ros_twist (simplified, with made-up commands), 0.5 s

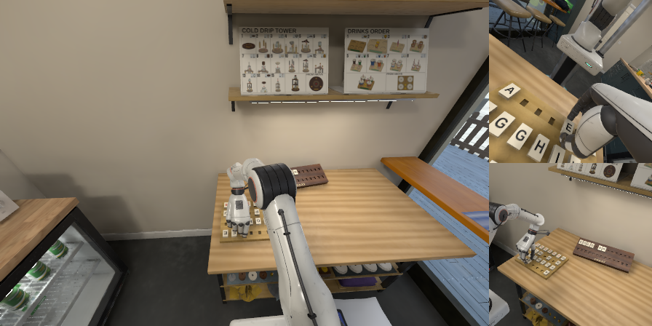R 537 119 51, -2 0 -100, -100 0 2, 17, tips 22 40 176, 22 94 178, 9 62 94, -14 58 84, -30 58 76. Base. Camera 31 151 805, 82 -6 -57, -7 -100 0

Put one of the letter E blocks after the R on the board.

twist: {linear: {x: 0.066, y: -0.072, z: 0.079}, angular: {x: 0.63, y: -0.22, z: 0.44}}
gripper: {position: 0.003}
thumb: {thumb_x: 0.000, thumb_y: 0.000, thumb_z: 0.000}
index: {index_x: 0.000, index_y: 0.000, index_z: 0.000}
middle: {middle_x: 0.000, middle_y: 0.004, middle_z: -0.007}
ring: {ring_x: 0.001, ring_y: 0.004, ring_z: -0.006}
little: {little_x: -0.001, little_y: 0.002, little_z: -0.004}
cmd_vel: {linear: {x: 0.000, y: 0.000}, angular: {z: 0.000}}
